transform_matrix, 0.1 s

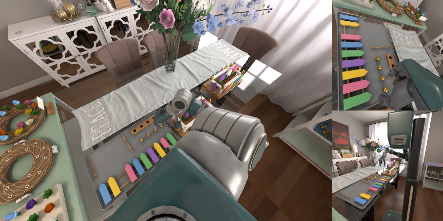R 263 -208 183, -18 -2 -98, 75 64 -15, 23, tips 15 20 124, 15 73 126, 6 44 74, -10 41 66, -21 39 59. Base. Head -46 60. Camera 96 -52 755, 35 -35 -87, -72 -69 0
matrix: -0.635 0.751 -0.181 0.263 0.766 0.643 -0.020 -0.208 0.101 -0.151 -0.983 0.183; gripper: 0.023; thumb: 0.015 0.020 0.124; index: 0.015 0.073 0.126; middle: 0.006 0.044 0.074; ring: -0.010 0.041 0.066; little: -0.021 0.039 0.059
base: 0.000 0.000 0.000
head: -0.803 1.051

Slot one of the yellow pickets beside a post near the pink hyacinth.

matrix: -0.713 0.669 -0.209 0.274 0.683 0.730 0.002 -0.151 0.154 -0.142 -0.978 0.170; index: 0.015 0.072 0.125; middle: 0.006 0.043 0.074; little: -0.020 0.039 0.059
